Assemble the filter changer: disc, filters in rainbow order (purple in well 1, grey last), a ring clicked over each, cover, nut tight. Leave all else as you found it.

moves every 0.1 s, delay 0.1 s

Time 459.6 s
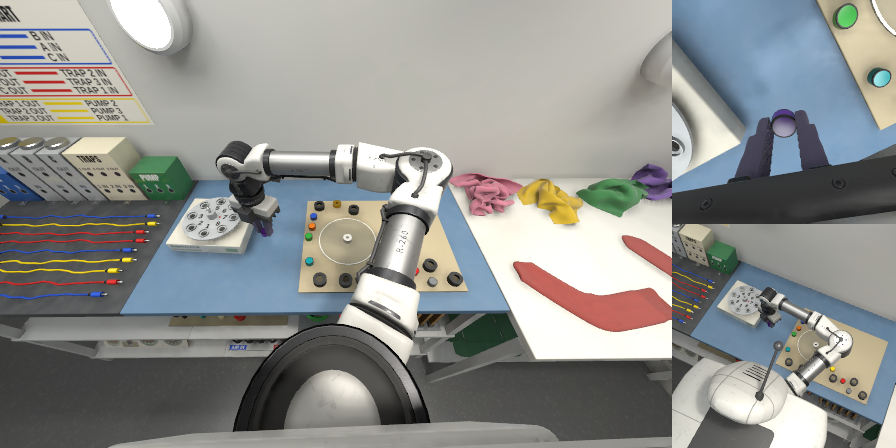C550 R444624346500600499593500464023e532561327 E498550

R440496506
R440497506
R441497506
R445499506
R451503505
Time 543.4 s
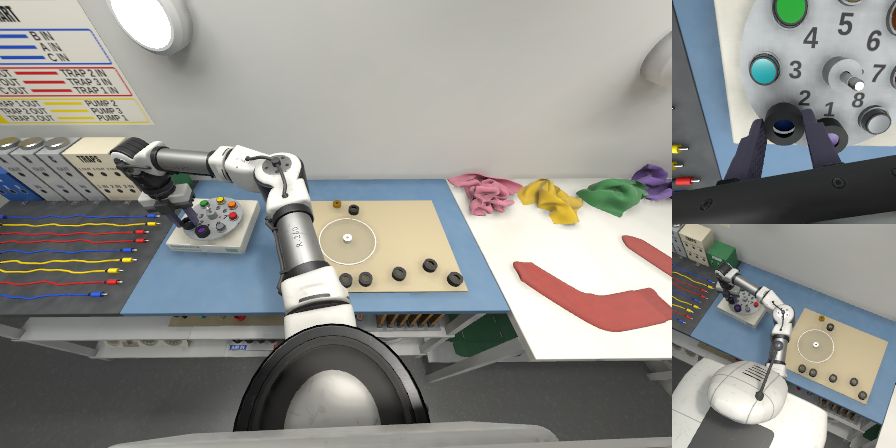C550 R386628357500600500598500520036e473567331 E498550

R500507500
R500507500
R500509500
R500509500
R500512500
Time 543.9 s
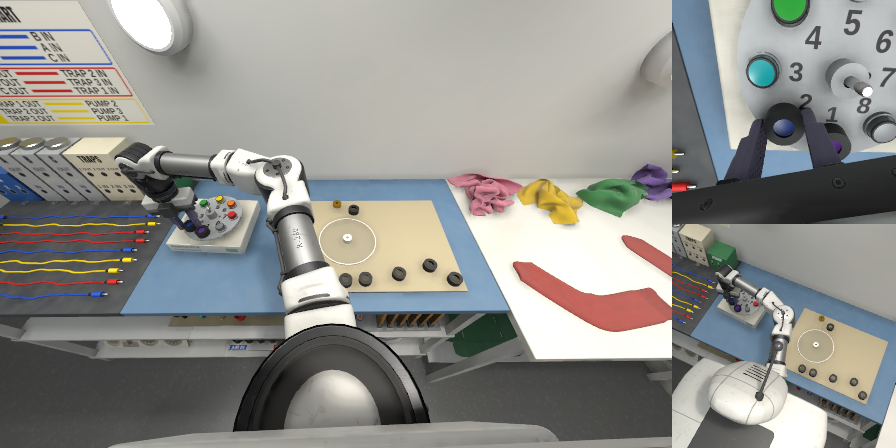C550 R386631357500600500598500520036e473569332 E498550

R500515500
R500518500
R500520500
R500521500
R500521500
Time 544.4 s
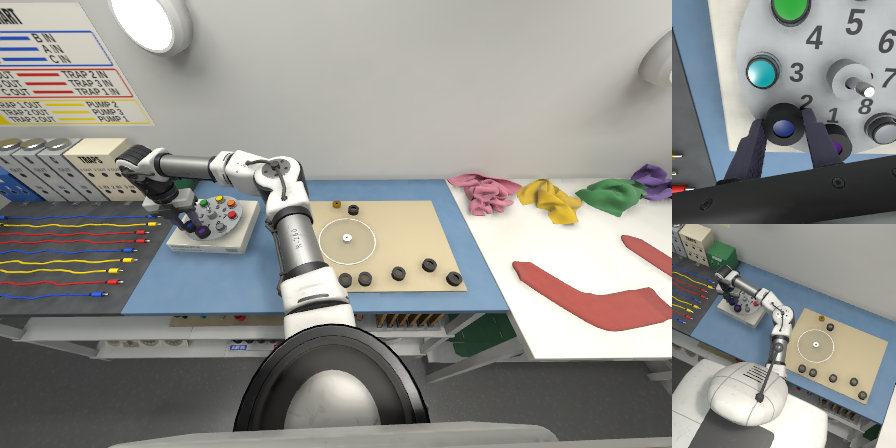C550 R385631358500600501598499521036e472569332 E498550

R501520500
R501516500
R501512500
R500507500
R500502500
R500498500
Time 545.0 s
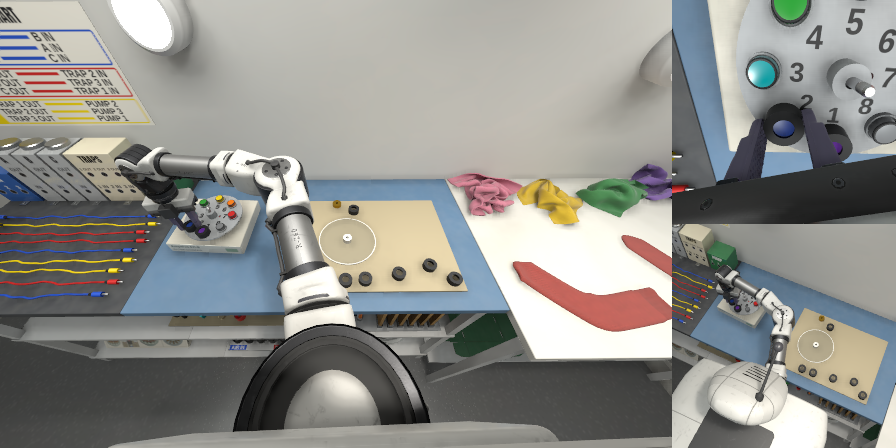C550 R385631357500600501598499520036e472569332 E498550

R500496500
R501496500
hold
hold
hold
